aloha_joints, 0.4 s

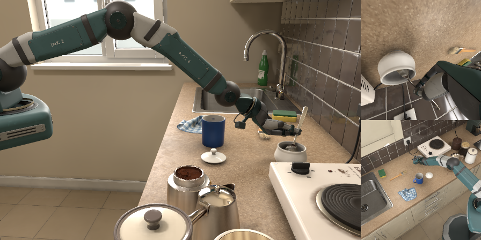R joints 35 63 68 -11 -125, 705 -500 94, 42 -90 -11, 61 37 -70, 0, tips 16 40 124, 17 52 124, 6 45 63. Torso joints 718. Camera -65 -890 412, 60 73 -33, 77 -64 -1
[0.615, 1.095, 1.193, -0.184, -2.186, 0.00, 0.016, 0.040, 0.124, 0.017, 0.052, 0.124, 0.006, 0.045, 0.063, 0.718]

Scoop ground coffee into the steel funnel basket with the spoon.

[0.612, 1.100, 1.172, -0.113, -2.289, 0.00, 0.018, 0.051, 0.120, 0.019, 0.043, 0.121, 0.006, 0.045, 0.063, 0.718]
